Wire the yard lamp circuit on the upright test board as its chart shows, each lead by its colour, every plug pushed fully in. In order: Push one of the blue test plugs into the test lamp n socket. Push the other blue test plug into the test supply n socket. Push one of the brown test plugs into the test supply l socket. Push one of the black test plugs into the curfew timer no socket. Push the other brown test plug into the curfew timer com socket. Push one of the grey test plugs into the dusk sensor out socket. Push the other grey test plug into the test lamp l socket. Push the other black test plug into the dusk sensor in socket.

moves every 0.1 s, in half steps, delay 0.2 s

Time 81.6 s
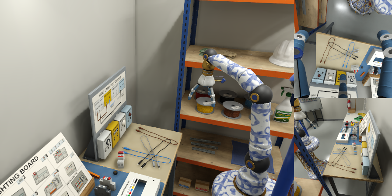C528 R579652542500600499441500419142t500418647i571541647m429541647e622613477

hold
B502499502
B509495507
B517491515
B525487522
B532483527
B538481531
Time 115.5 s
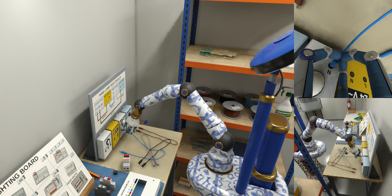C528 R467738576466593512469501405000t500488633i501502632m492505632e554640541

Ri479487478
R498500502500500502500t500513491i483489484m516491487
Rt500510494i487492489m511494491
R500500500t500507496i490493492m508495494
Rt500504497i494495495m505497496
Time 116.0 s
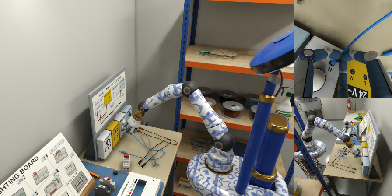C528 R467738576458590515469501405000t500488633i501502633m492505632e557637541

R498498500t500504497i495496496m504498497
R494500501
R490500504
R485500505
R481500505i494496496m506497497
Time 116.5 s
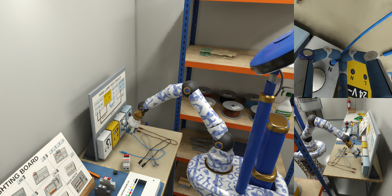C528 R467738576458590515469501405001t500487633i501502633m490505632e557637541

R481500507t500506497i493495495m506497496
R485500507m507496496
R487500504t500507496i492494494m507496495
R487500504i491494493m508495495
Rt500508495i490493492m508495494
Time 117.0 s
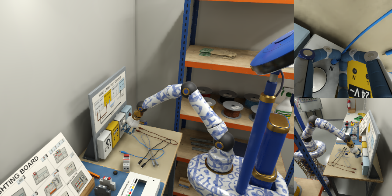C528 R465738577459590515469501405001t500487633i502502633m491505632e555639541

Rm509495494
Rm509495493
R490500504t500503497i497497495m504497496
R496500503t500495499i510505499m494503499
R498500500t500488501i518510500m488507501
R502500500t500487502i519510501m487507502
Rt500491501i516508501
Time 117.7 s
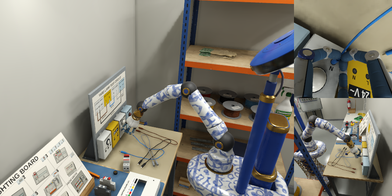C528 R465738577458590515469501405003t500486632i504503632m491506631e555638541

R506494499t500497499i507504500
R515476493500502498500t500500499i502501500m498501500
R523456482499510496500
R522448464494528489500
R514452451491546483500i499500500
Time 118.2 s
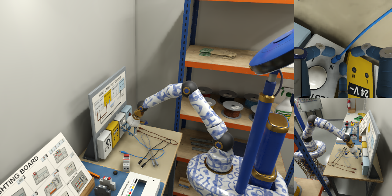C528 R466735576459590515468501405035t500474632i523513632m479513633e557636540

R499468445487554480500
R488484443485556480500
R481498446483556483500
R479502447481556485500
R481510448480556487500
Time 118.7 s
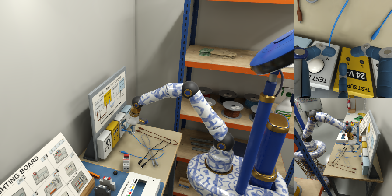C528 R469725565476595519437500422035t500475633i522513632m478513633e552632526

R484520450480554489500
R486530452478552491500
R488536455481546495500
R494534466488528498500
R498526478494514499500
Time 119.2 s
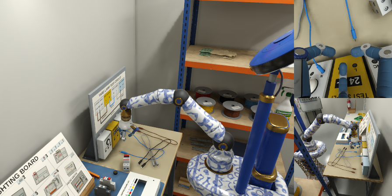C528 R465729549498600507405500470034t500475633i522513632m478513633e541642522

R501514492
R500504498498500500500
hold
hold
R502510500
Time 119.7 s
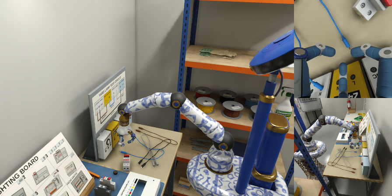C528 R464735544500600501401500484034t500475633i522513632m478513633e538645522

R506524499
R510544496
R512562496500502500500
R508568497
R504562499
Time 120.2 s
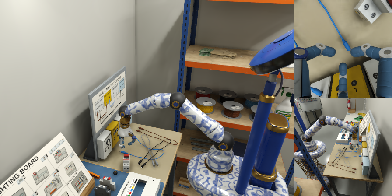C528 R465739543500600500401500484034t500475633i522513632m478513633e537646522

R502544500
R502524500
R502510500
R500504500
R500502500
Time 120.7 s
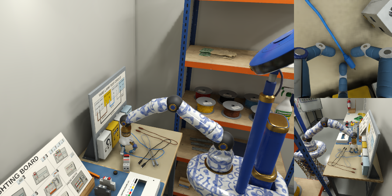C528 R466755543500600500401500485034t500475633i522513632m478513633e534651523

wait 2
Rt500505500i496498500m504497500
hold
Ri496497500
Rt500503500i496497500m504498500
Rt500503500i496497500m504498500
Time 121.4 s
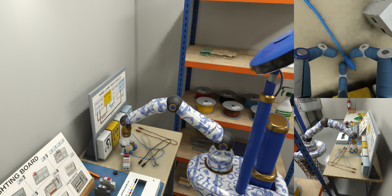C528 R466755543500600500401500485027t500479632i519511632m481511632e534651523

Ri496498500m504498500
Rt500503500i496498500m504498500
Rt500503500i496498500m504498500
Rt500504500i496498500m504498500
Rt500504500i501500500m500501500
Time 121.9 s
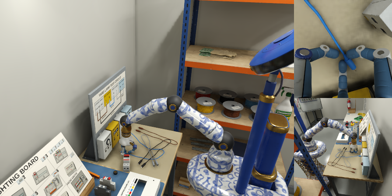C528 R466755543500600500401500485017t500483632i514508632m486508632e534651523

Rt500504500m499501500
Rt500504501
Rt500504500
Rt500504500
Rt500504500
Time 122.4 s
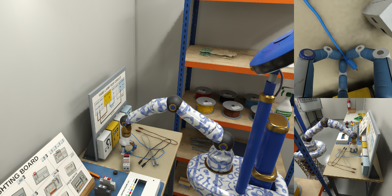C528 R467755543500600500401500485013t500489632i514508632m486508632e534651523

Rt500504500
Rt500504500
Rt500504500
Rt500504500
Rt500505500
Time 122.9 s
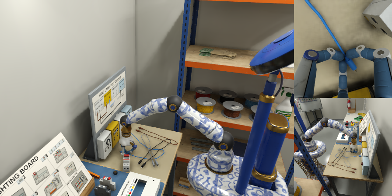C528 R467755543500600500401500485009t500494632i514508632m486508632e534651523

Rt500503498i495498497m505497497
Rt500509492i485492490m515492490
Rt500515486i477487481m522487481
Rt500515486i478486480m520489482
Rt500511491i484490487m514491488
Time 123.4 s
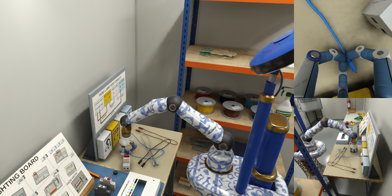C528 R466756543500600500401500485001t500499631i512508631m491505630e534651523

Rt500510492i486491489m514491489
hold
hold
Rt500511492
hold
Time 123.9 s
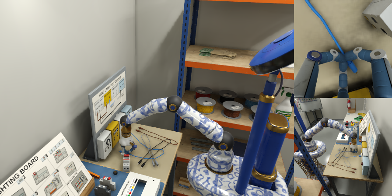C528 R466756543500600500401500485000t500500630i509506630m492505630e534651523

hold
R500494500m515491488
R500482500t500511491i485490488
R500454500
R502426502500498500500
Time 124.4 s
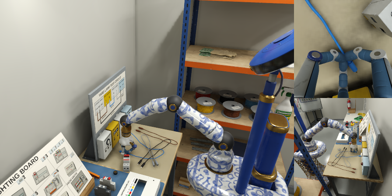C528 R466755543500600500401500485000t500500630i509506630m492506630e534651523

R509406505500496500500t500512491
R516398513500494502500t500513490i484490486m516490486
R540418532503494506500t500514488i482489484m518489484
R555448550504494510500t500516486i480487481m520487481
R537496565504494513500m520488481
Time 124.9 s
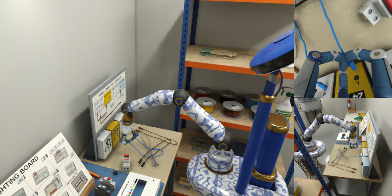C528 R469732545498600501402498481000t500500631i509506631m492506631e542641522

R503538568504496513500t500512490i484490486m516490486
R474552551504498510500i485490487m515490487
R464542528503500506500t500514488i483488484m517489484
R471526511t500515487i481487482m519488482
R485514505i481488482
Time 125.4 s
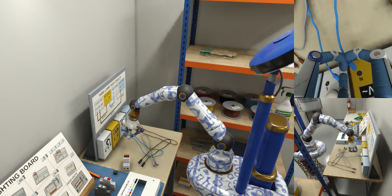C528 R472736560488599504403489477000t500500631i509506631m492506631e548637528

Rt500512490i485490487m515490487
hold
hold
hold
hold
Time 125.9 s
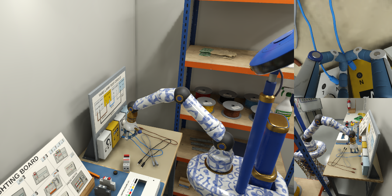C528 R469739561487599504403488478000t500500631i509506631m492506631e545641529

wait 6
R500500500
hold
hold
hold
hold
R494498501500500502500
R490496502503498504500
R488494502503498506500
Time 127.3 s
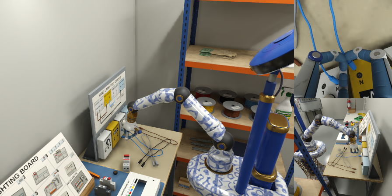C528 R469739561487599504403488478000t500500631i509506631m492506631e545641529

R486494502503500508500
R488498504
R490500504501500504500
R492502503
R494502503500500502500
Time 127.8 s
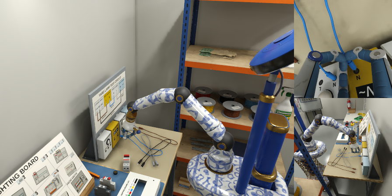C528 R466738562483598506404485477000t500500631i509506631m492506631e544641529

R494502503503500506500
R494500503504500510500t500511492i486491489m514491489
R494496501505500517500t500508495i490493493m510493493
R494494501508500523500t500508494
R496496501510500525500
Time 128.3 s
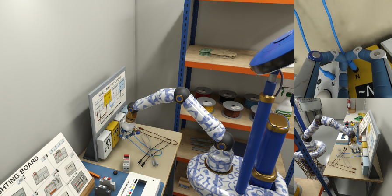C528 R464739563478597508405480476000t500500631i509506631m492506631e545641529

R498498500508500523500t500509493m511493492
R500498500507500519500
R500498502504500513500t500511491i487492489m513492489
Rt500510492i488493491m511493491
Rt500507495i492495494m508495494
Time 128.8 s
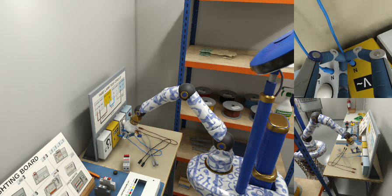C528 R462738563458589515411462474000t500500632i509505632m491505632e551635528

Rt500504497i495497497m504497497
Rt500504498i496498498m503497498
R498500500
R496500501
R490500504m505497497
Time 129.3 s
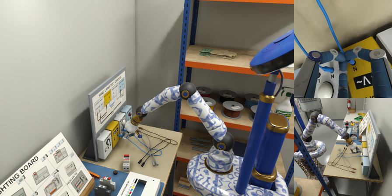C528 R462738563455588516412460474000t500499633i510505632m491506632e551634528

R485500507t500505496i495498497
R481500507t500506495i493498496m506497496
R481500507t500506496i494499497m505498497
R481500507t500507495i493499496m505498496
Rt500507496i493499497m505498497
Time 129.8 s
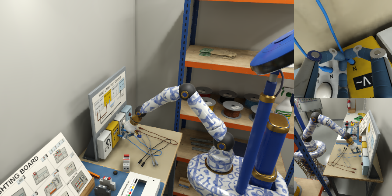C528 R461738564456588515412461474001t500497634i512504633m491505632e550635528

hold
Rt500508495i491498496m506497496
hold
R487502504t500509494i490498495m507497495
Rt500510493i489497494m508496494
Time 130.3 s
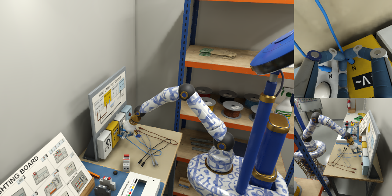C528 R460737564456588515412460474002t500497634i512504632m491504632e550636529

R485502507
R483502507t500511493i488497493m509496493
hold
Rt500512492i486497492m510495492
hold
R487502504i486495492m511495492
R490502504t500505495i491498495m506498495
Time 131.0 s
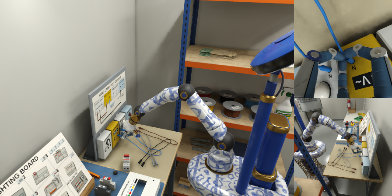C528 R459737564456588515412460474002t500497634i513502632m491504632e549636529

R494502501t500489499i501504499m495504499
R496502501t500480500i508508501m488508501
R500502500t500478501i510510502m488509502
R504500499t500485500i510510502m488509502
R508494499t500495499i504506501m495504501
R518472497i500503500m497502500
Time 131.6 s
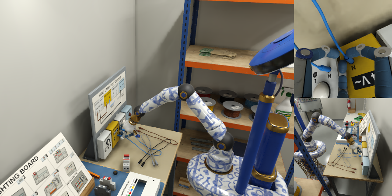C528 R459738564455588516412460474024t500480634i519508632m483509632e549636529

R535452500500500498500i498500500
R551446524496506488500
R556452556490512477500m501500500
R550472583487518470500
R543490598484520466500
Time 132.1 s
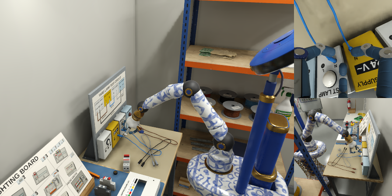C528 R467729566459590516410463476035t500475633i522513633m478513632e556630527

R539506603482520466500
R541518603483520468500
R541534588486518474500
R536544569488514480500
R526538546494508489500
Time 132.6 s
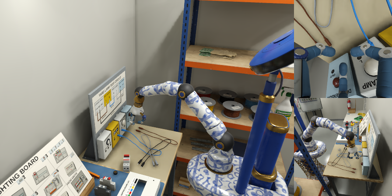C528 R480727592489599506401489497034t500475633i522512632m479513632e550643541

R517526528497504496500
R508512511500500498500
hold
hold
hold
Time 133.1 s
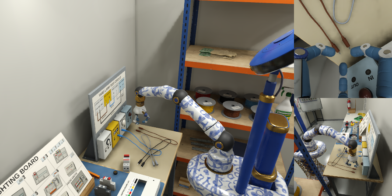C528 R487735603500600500400500504034t500475633i522512632m479513632e547655550

R502510498
R503524495
R507546493
R511562492
R509566494
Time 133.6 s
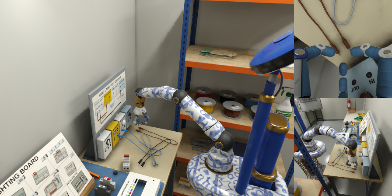C528 R487738602500600500400500504034t500475633i522512632m479513632e547655550

R506560497
R502544498
R500526498
R500512500
hold
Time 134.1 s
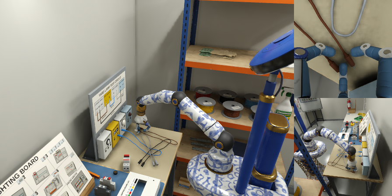C528 R489753601500600500400500504034t500475633i522512632m479513632e545659551

hold
R500502500
Rt500504500i496498500m504497500
hold
Rt500504500i496498500
Rt500503500i496498500m504497500
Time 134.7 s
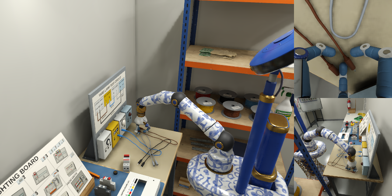C528 R489755601500600500400500504033t500475632i521512632m479513632e545659551

Rt500503500i496498500m504498500
Rm504498500
Rt500503500i496498500m504498500
Rt500503501i496498501m504498501
Rt500504501m504498501
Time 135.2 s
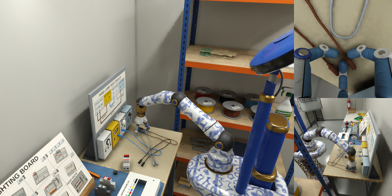C528 R489756601500600500400500504020t500481632i515509632m485509632e545659551

Rt500504500i501500500m499500500
Rt500504500
Rt500505500
hold
Rt500504500
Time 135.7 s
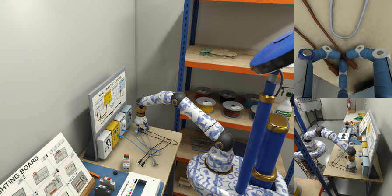C528 R489756601500600500400500504013t500487632i514508632m487507632e545659551

Rt500504500
Rt500504500
Rt500504501
Rt500504501
Rt500504501
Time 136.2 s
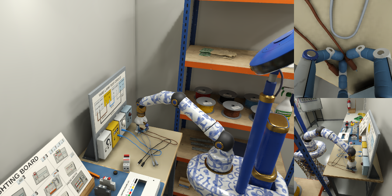C528 R489756601500600500400500504010t500493632i514508632m486507632e545659551

Rt500505500
Rt500503497i495497497m505497497
Rt500509492i485491490m515492490
Rt500515486i477487481m522487481
Rt500515487
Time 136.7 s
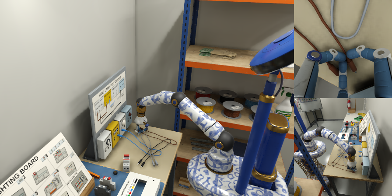C528 R489756601500600500400500504006t500498632i514508632m487507632e545659551

Rt500511491i484490487m514492488
Rt500511492i485490488m514492489
hold
hold
R500494500
